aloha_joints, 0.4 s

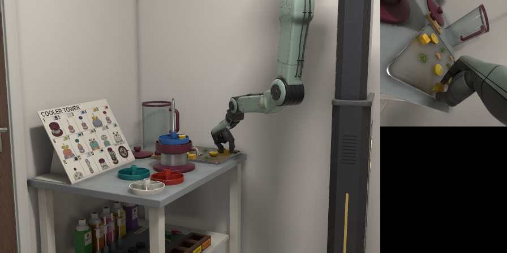R joints 44 0 82 -5 -39 -30, 437 -370 38, -14 -38 -91, 94 -34 0, 14, tips 20 30 149, 22 72 150, 8 53 86, -13 48 76. Torso joints 832. Camera -238 1842 548, 35 -92 -17, -93 -36 -1
[0.768, 0.001, 1.431, -0.079, -0.683, -0.521, 0.12, 0.020, 0.030, 0.149, 0.022, 0.072, 0.150, 0.008, 0.053, 0.086, -0.013, 0.048, 0.076, 0.832]

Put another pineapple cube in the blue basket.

[0.659, -0.067, 1.629, -0.161, -0.823, -0.398, 0.00, 0.020, 0.037, 0.147, 0.022, 0.066, 0.149, 0.008, 0.053, 0.079, -0.013, 0.049, 0.071, 0.832]
